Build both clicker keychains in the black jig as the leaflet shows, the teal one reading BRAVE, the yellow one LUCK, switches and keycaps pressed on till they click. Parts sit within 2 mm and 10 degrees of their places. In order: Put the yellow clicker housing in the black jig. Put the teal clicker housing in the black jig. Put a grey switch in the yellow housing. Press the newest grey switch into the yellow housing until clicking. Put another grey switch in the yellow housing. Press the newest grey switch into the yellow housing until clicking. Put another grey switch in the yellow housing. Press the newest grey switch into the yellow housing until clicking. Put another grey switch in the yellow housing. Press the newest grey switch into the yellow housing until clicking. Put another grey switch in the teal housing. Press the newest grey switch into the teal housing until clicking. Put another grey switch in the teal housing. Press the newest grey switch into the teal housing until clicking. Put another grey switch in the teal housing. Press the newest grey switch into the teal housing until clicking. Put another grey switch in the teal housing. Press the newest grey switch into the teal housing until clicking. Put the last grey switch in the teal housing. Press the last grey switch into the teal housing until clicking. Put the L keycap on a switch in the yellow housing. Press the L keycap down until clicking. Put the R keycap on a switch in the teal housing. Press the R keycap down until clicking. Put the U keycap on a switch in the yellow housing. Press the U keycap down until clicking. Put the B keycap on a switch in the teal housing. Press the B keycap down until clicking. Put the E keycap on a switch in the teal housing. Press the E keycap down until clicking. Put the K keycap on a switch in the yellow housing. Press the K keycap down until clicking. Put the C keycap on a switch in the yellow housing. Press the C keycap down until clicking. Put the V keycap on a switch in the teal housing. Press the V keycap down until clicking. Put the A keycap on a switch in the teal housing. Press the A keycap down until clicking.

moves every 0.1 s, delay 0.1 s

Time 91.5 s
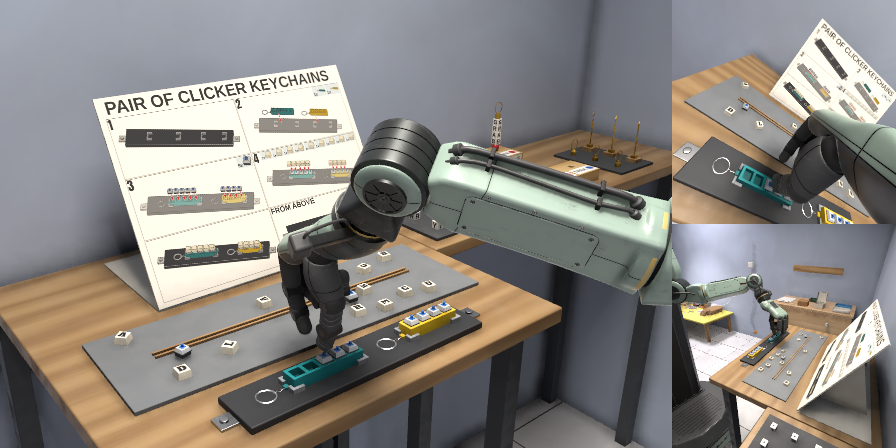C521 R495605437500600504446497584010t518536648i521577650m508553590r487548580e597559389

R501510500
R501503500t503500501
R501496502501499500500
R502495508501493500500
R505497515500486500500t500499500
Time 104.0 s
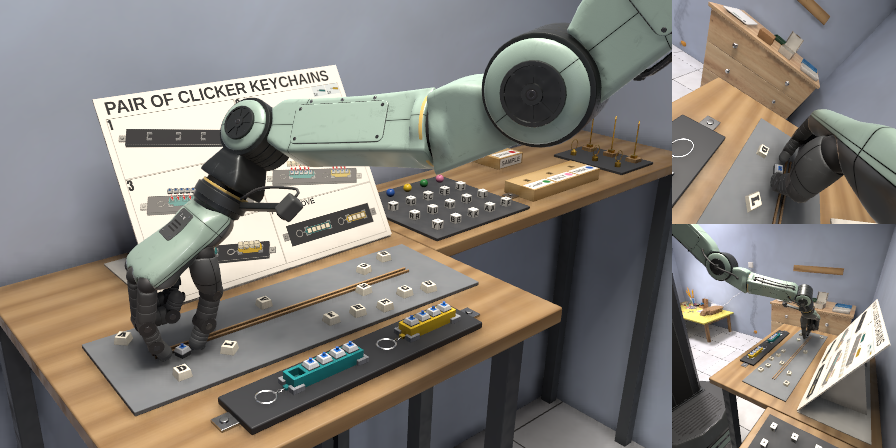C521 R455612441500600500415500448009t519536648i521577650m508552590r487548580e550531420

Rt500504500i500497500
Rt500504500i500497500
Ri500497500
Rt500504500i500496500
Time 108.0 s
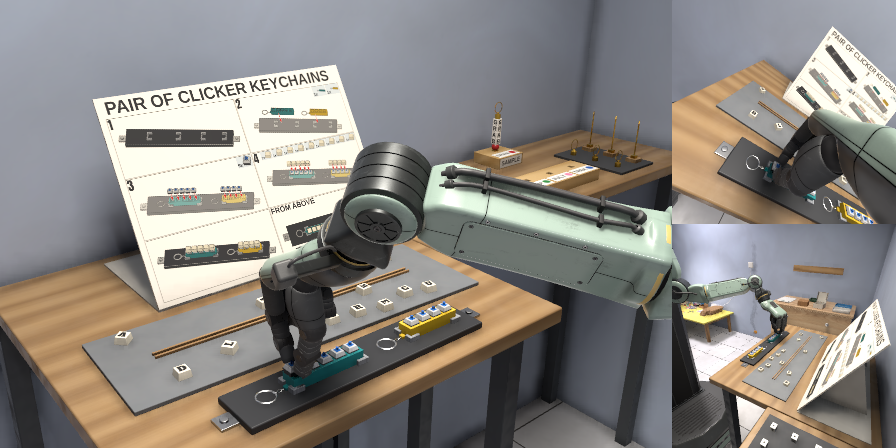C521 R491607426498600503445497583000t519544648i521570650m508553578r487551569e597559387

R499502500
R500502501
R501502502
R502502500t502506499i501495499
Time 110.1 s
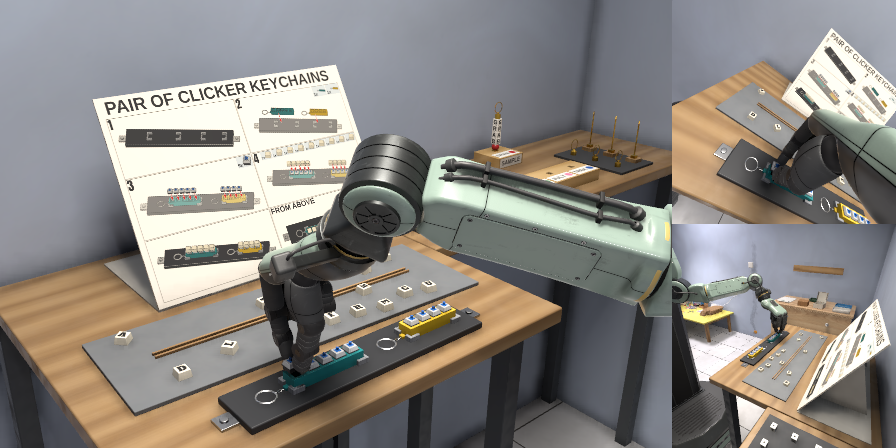C521 R491605426498600503445497583000t520544649i522570650m508553578r487551569e597559387

R504501502499501501500
R504502501498502502500
R503503501
R501504500
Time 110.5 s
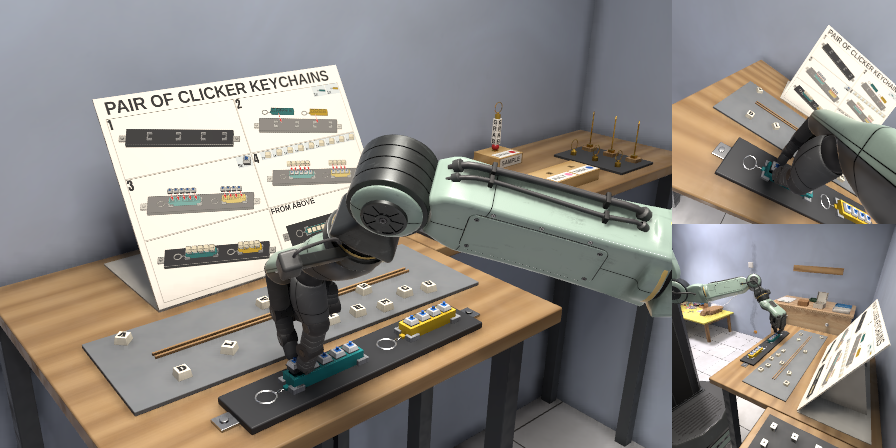C521 R492606427496600501446497584000t520544649i522570650m508553578r487551569e598559387

R500504500
R500503500
Rt500504499i500496499
Rt500502500i500499500
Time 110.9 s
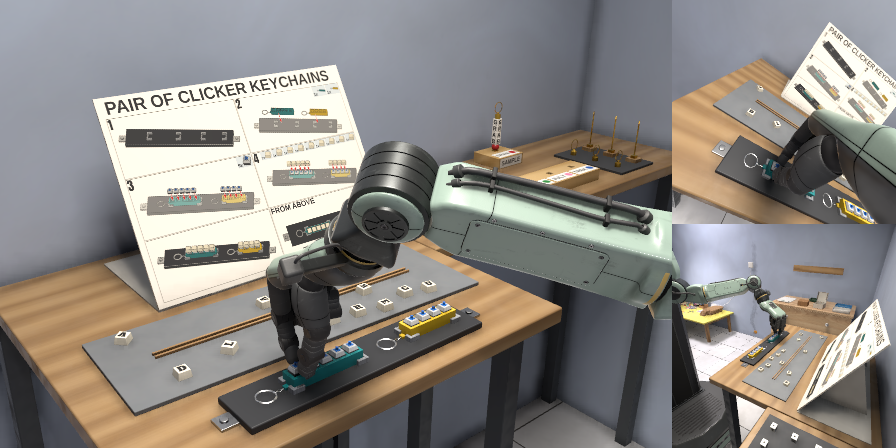C521 R492608427497600501446497584000t520544649i522570650m508553578r487551569e598559387

Rt500499500i500501500
hold
Rt500499500i500501500
Rt500499500
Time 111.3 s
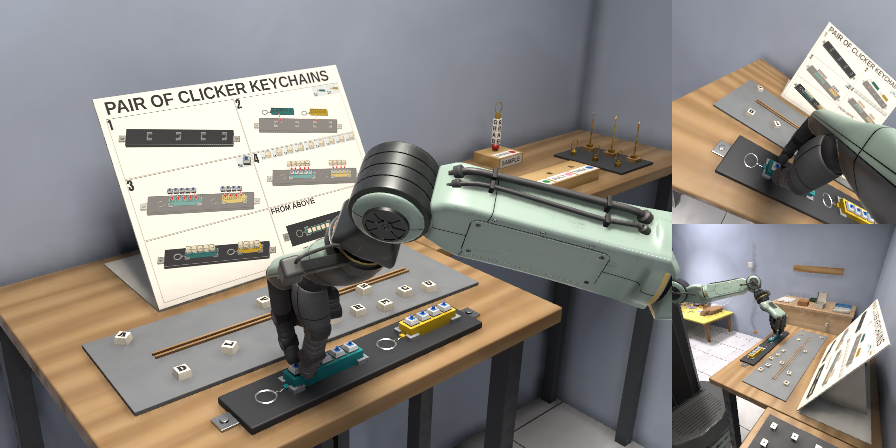C521 R492607427497600501446497584001t520543649i522572650m508553578r487551569e598559387

Rt500497500i499503500
Rt500493500i499506500m500500502r500499503
Ri499505500m500498505r500498506
Ri500502500m500499504r500498507
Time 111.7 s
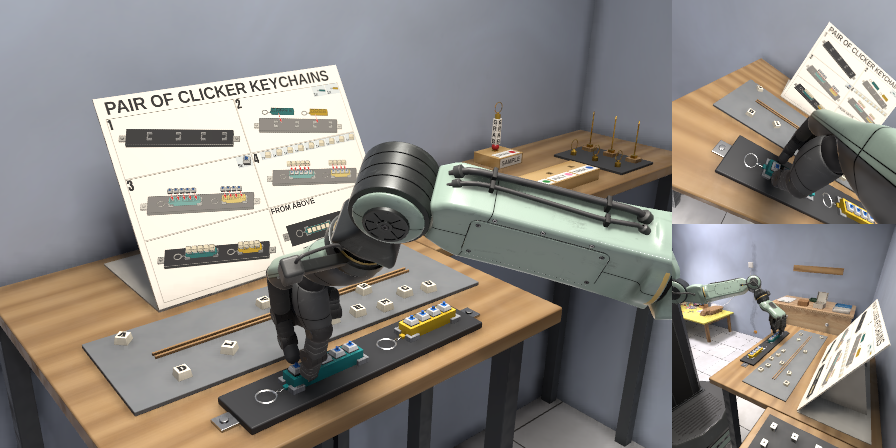C521 R492607427497600501446497584007t520538649i521576650m508553579r487550571e598559387

Rr500499506
Rm500500503r500499504
R500499500
R500495500
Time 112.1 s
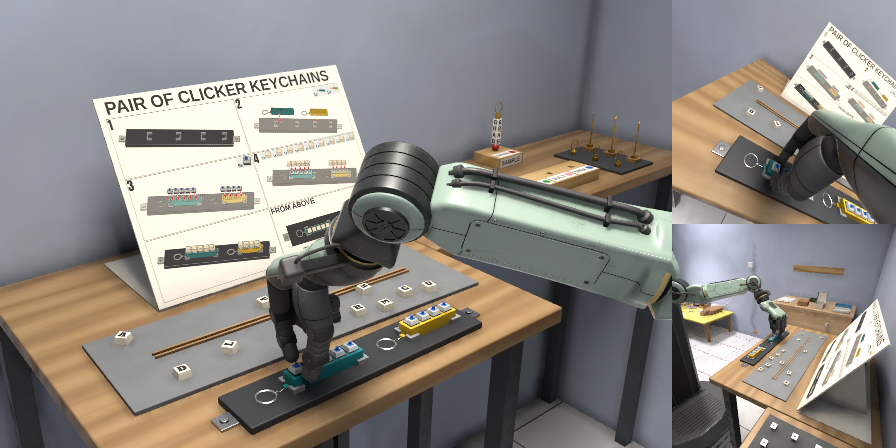C521 R492607427497600501446497584009t520536649i521577650m508552584r487548579e598559387

R499490502m500500503r500500501
R495490506
R491492510m500500503
R491496510m500501503
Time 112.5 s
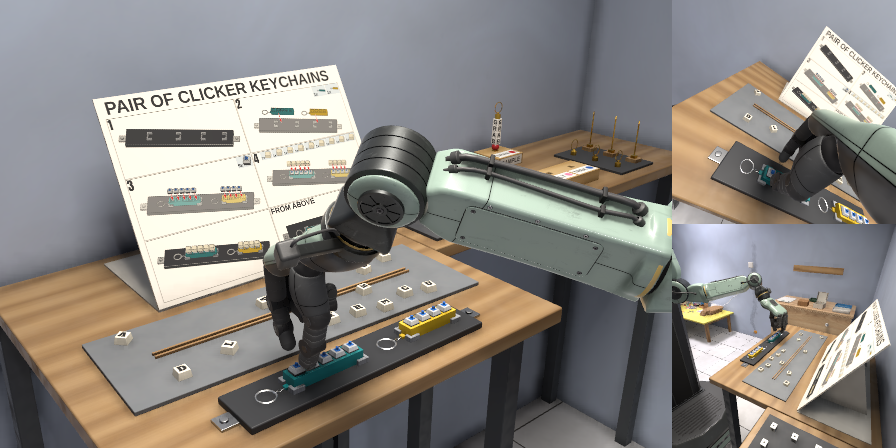C521 R490603429496600501446497584009t520536649i521577650m508552587r487548580e596558388

R494500508
R496503505
R499505501
R501509500
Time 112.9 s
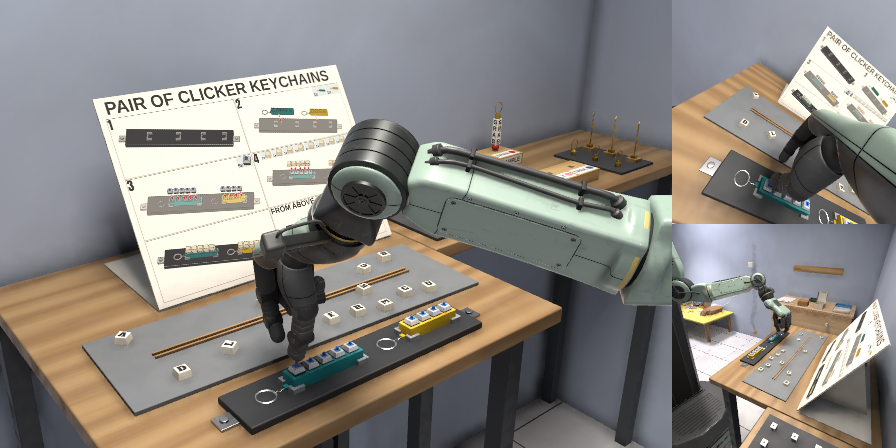C521 R488604431497600501446498584010t520536649i521577650m508553590r487548580e593558389

R501512500
R501512500
R501512500t500499500
hold
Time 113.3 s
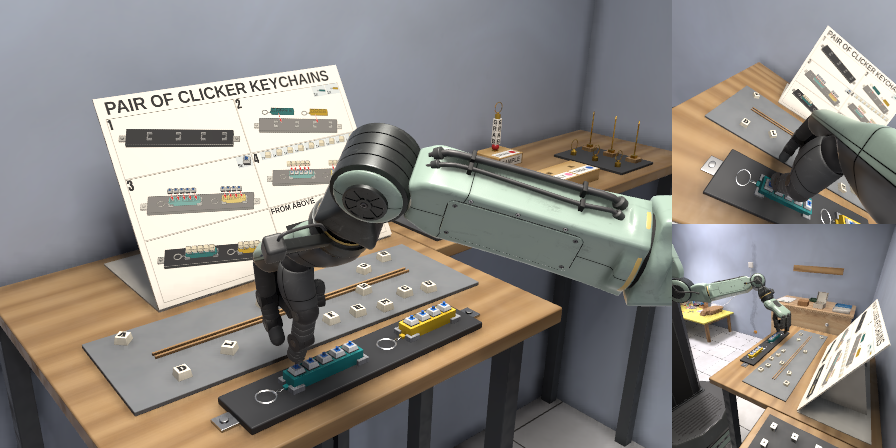C521 R488605431496600500446498584009t519536648i521577650m508553590r487548580e593558389

hold
R502503501
R501496501
R494495505501495500500
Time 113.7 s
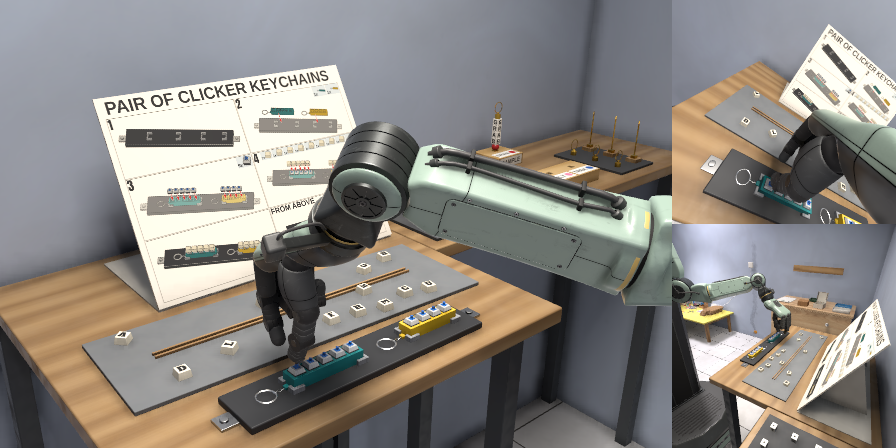C521 R488604431497600500446498584010t520536649i521577650m508553590r487548580e593558389

R488496509501488500500
R482499514500480499500
R475501518500475499500i500501500
R472504520500473499500
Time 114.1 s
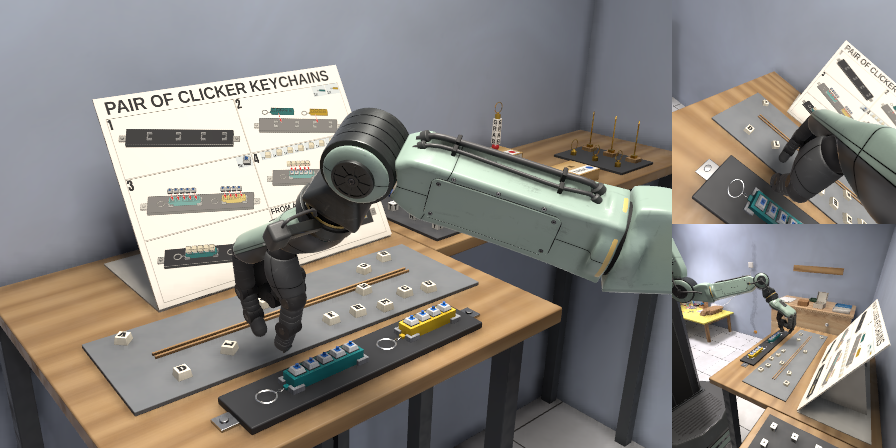C521 R482604436498600500428499570010t520535649i521577650m508553590r487548580e590557391

R472506520500472499500
R477506517500476500500i499500500
R483505513500482501500
R490503508500489501500
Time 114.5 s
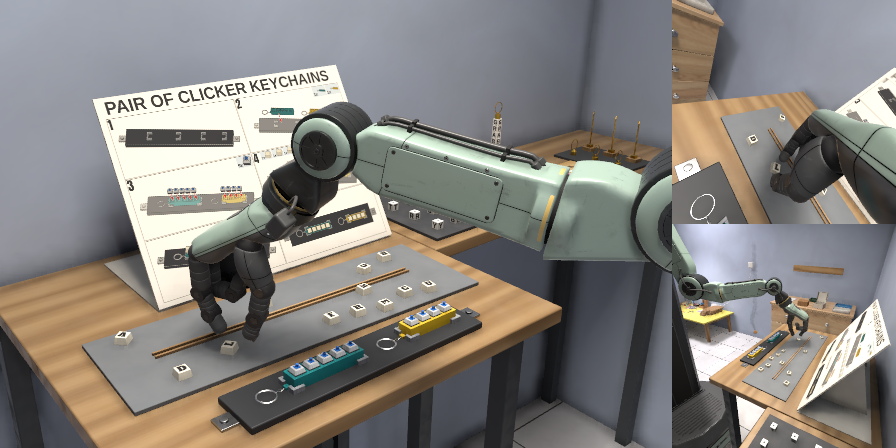C521 R470607444501600500406501535011t519535649i520577650m508553590r487548580e577552401

R496501503
hold
hold
hold
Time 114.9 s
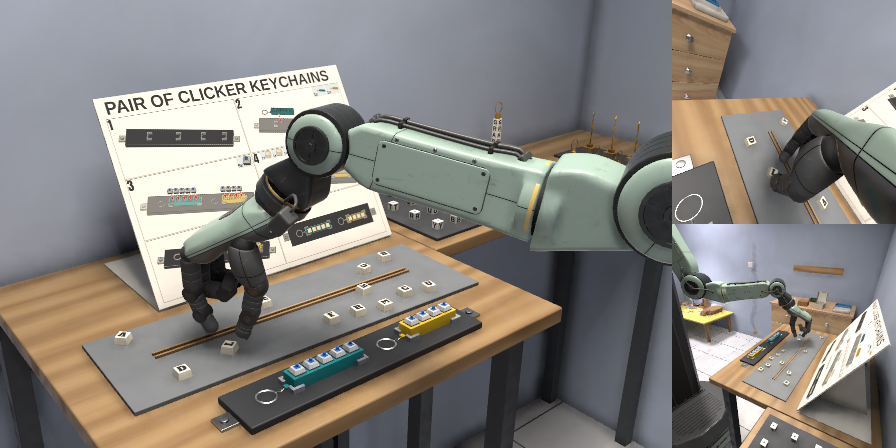C521 R469607445500600500405500532011t519535649i520577650m508553590r487548580e576552402

R500501500
R500505500
R500510500
R500511500
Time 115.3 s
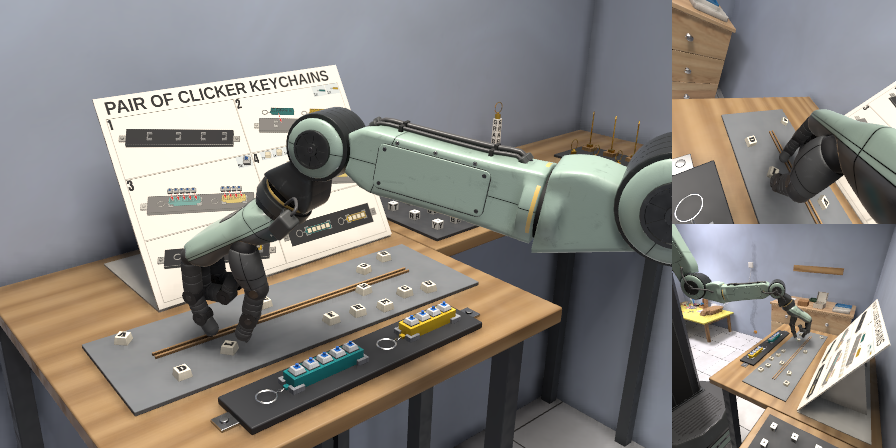C521 R469609445500600500405500532011t519535649i520577650m508553590r487548580e576552402

R500509500
R500507500
R500504500t500502500i500497500
Rt500505500i501494500
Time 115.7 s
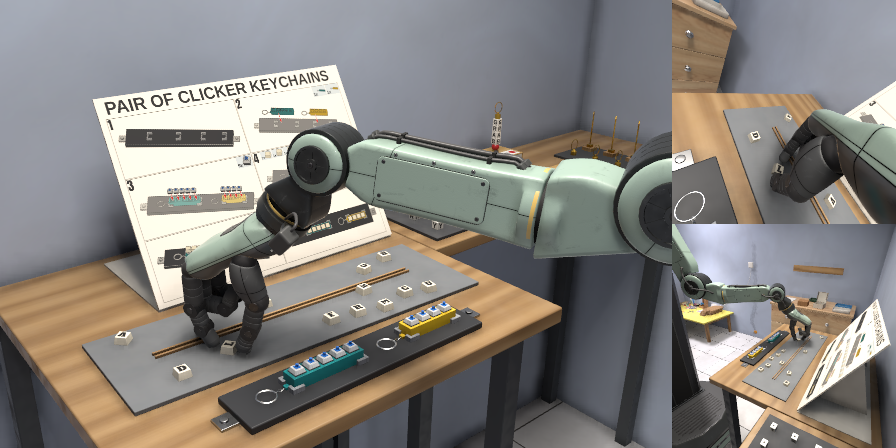C521 R469612445500600500405500532010t520536649i521576650m508553590r487548580e576552402

hold
Rt500505500i501493500
Rt500504500i501492499
Rt500504500i501491499
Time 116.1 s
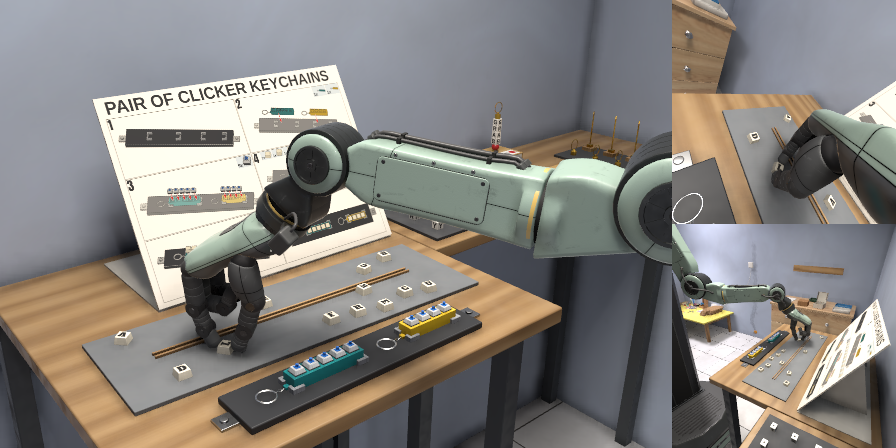C521 R468612445499600500405499532003t520541649i521573651m508553590r487548580e576552402

Rt500501500i501495499
Rt500505498i501492497m500500498r500500498
Rm500499496r500500496
R502500499i501493498
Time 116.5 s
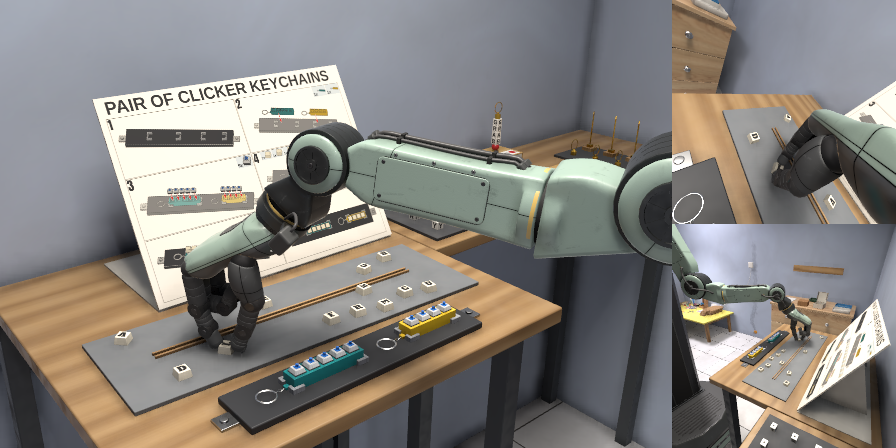C521 R468612445499600500405499532001t519541649i521570651m508553588r487548578e576552402

R503498500m500500496r500500496
R508495501500502499500t501505499m500500496r500500497
R517493503500506499500
R531490505500511500500m500500497r500501498
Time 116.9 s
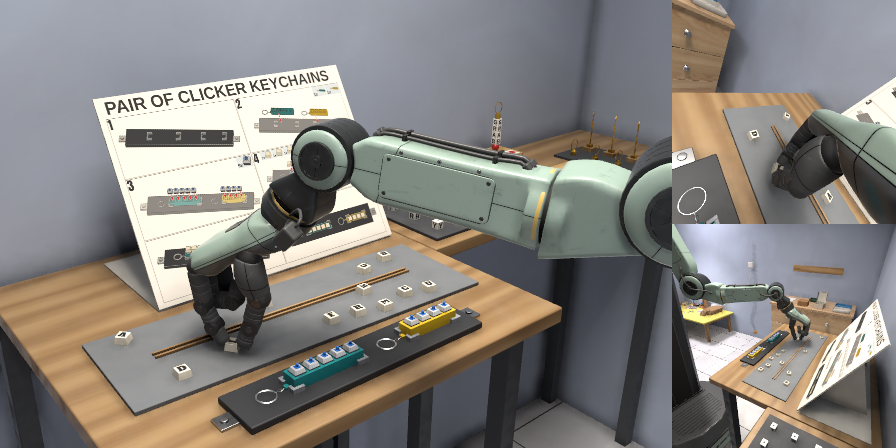C521 R472610445500600500407501536001t519540649i521570651m508552583r487548574e579553401

R543487506500514500500
R552486507500517499500
R558487509499520498500t501506498m500501499r500501499
R561490509499521498500
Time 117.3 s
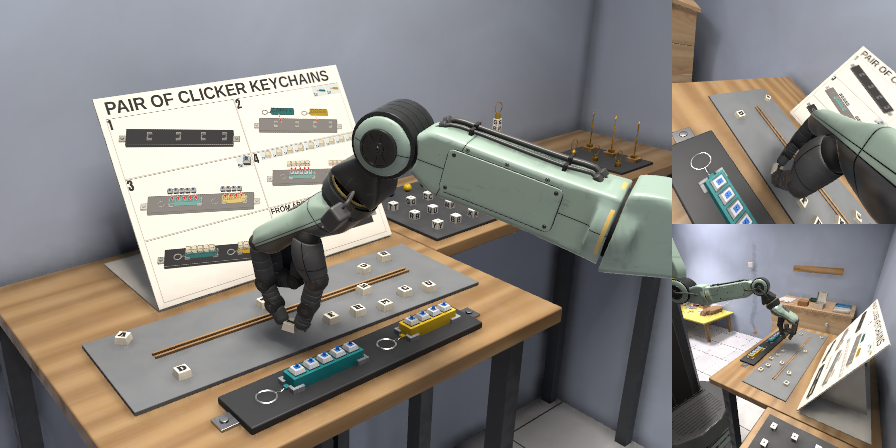C521 R491605448500600499417500555002t520540649i521569651m508553581r487549572e591557396

R560493509499520498500
R555497508499519498500
R547499508499516498500
R535501506500512498500
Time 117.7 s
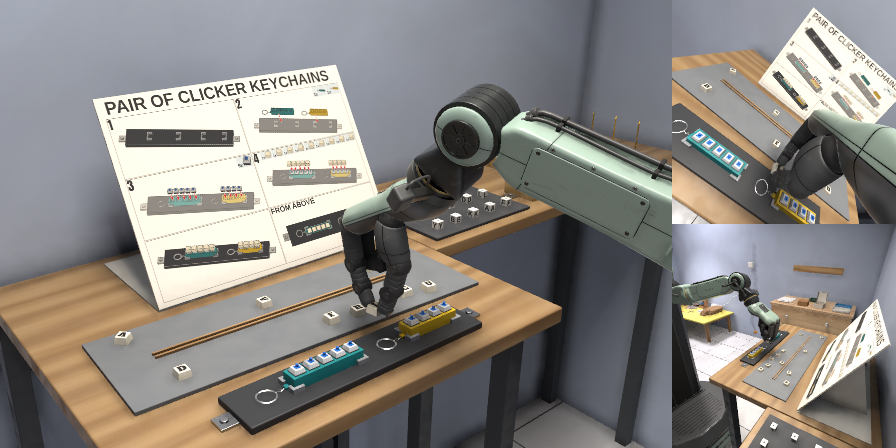C521 R516602452501600497436502577002t520540648i521569651m508553581r487550572e608560388

R523501504500508498500
R511501502
R503500501500501499500
hold
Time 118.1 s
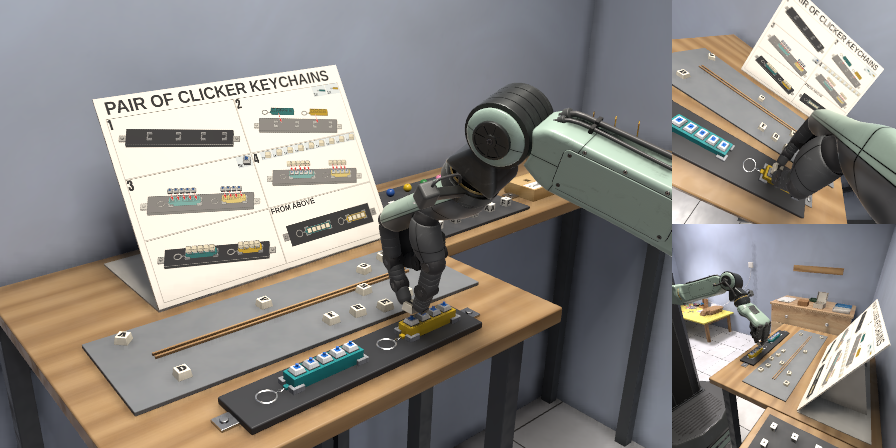C521 R525602454502600497444503583002t520540648i521569651m508553581r487550572e613560384

hold
R500503500500501499500
R500506500500502499500
R500506501500502499500
